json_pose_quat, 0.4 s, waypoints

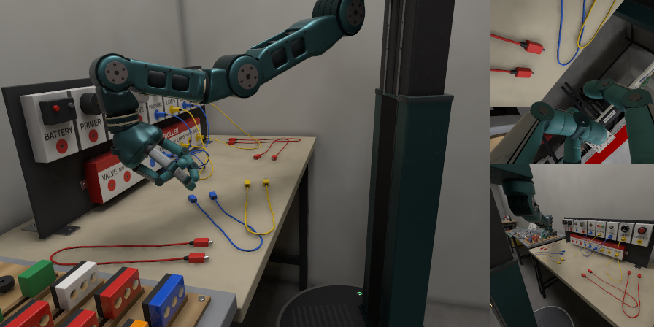R 446 333 138, -71 2 -71, -71 2 71, 33, tips 0 27 114, 21 12 152, -21 12 152. Base. Camera 312 963 372, 3 -95 -30, -100 -1 -5
{"arm": {"position": [0.446, 0.333, 0.138], "rotation": [0.267, 0.646, -0.661, -0.273], "gripper": 0.033, "thumb": [0.000, 0.027, 0.114], "index": [0.021, 0.012, 0.152], "middle": [-0.021, 0.012, 0.152]}, "base": [0.000, 0.000, 0.000]}

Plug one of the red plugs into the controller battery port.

{"arm": {"position": [0.445, 0.332, 0.038], "gripper": 0.034, "thumb": [0.000, 0.027, 0.113]}}
